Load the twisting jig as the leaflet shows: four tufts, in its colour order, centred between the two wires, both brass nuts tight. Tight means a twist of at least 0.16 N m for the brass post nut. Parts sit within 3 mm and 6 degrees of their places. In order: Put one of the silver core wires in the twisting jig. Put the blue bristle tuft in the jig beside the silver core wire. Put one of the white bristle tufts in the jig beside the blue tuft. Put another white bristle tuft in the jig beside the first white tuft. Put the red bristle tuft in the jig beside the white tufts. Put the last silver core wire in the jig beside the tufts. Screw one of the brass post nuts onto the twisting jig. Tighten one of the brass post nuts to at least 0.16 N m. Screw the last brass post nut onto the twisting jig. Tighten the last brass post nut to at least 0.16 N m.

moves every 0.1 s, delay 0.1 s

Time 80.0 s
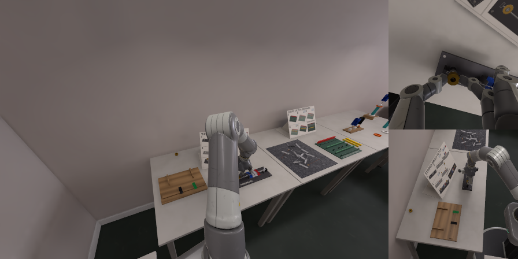C533 R581697395500600500590500543023t500475675i530603673m500522677r470608671e525564344

R501501500499550500500e476515512
R500501499499550500500
R500501499500551500500
R500501499500551500500
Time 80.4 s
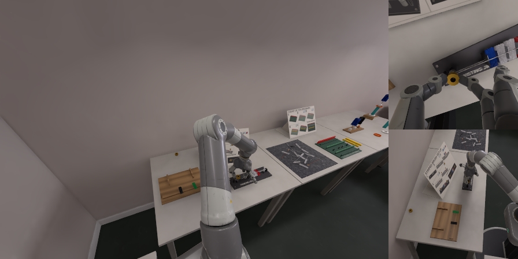C533 R581697395500600500594500467023t500475675i530603673m500522677r470608671e516571348

R500501499500550500500
R500501500500550500500
R500501500500550500500
R500501500500550500500
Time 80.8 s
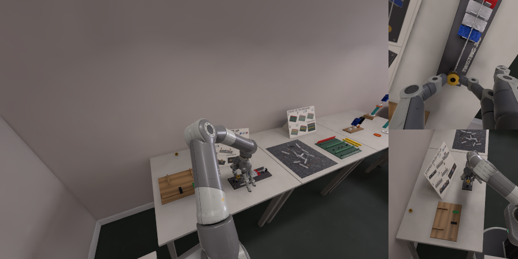C533 R581697395500600500544500410023t500475675i530603673m500521677r470608670e507579352

R500501500500550500500
R500501500500550500500
R501501500500547500500
R501501500500529500500e490518506
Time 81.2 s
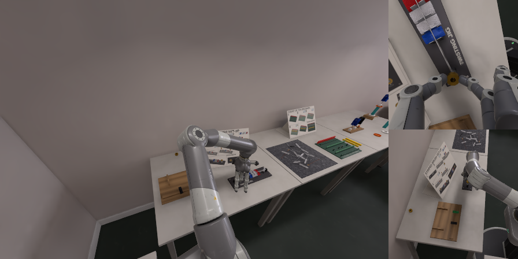C533 R581697395500600500471500404023t500475675i530603673m500522677r470608670e499588356

hold
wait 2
R500500500500500500500
hold
hold
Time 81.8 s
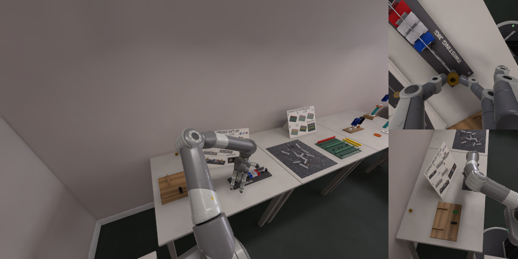C533 R580697395500600500463500407023t500475675i530603673m500522677r470608670e498591356

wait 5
R500500500500499500500t500508498i500504498m500489497
R501501499500498500500t500502499i500501499m500497499
R501501499500497500500t500499500i500499500m500501500
R501501499500493500500t500498500i500499501m500502500
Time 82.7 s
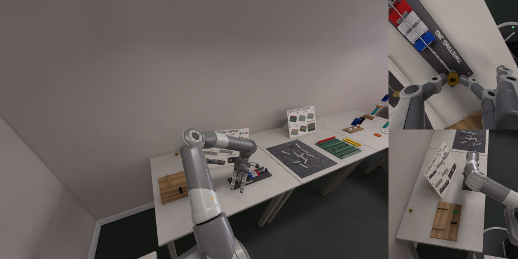C533 R581697395500600500466500406026t500474675i530603673m500523677r470608671e498590356

R501501499500475500500t500497500m500503500
R500500500500457500500t500497500m500503500
R500499500500449500500t500497500i500502499m500503500r500502499
R500499500500448500500t500498500
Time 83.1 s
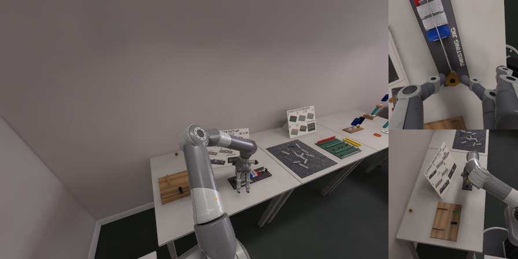C533 R581698395500600500521500402033t500470675i530604673m500526677r470608670e504582354

R500499500500448500500i500508495m500502500r500506495
R500500500500448500500i500509494m500502500
R500500500500448500500t500499500i500514490r500514489
R500499501500448500500i500510492m500502501
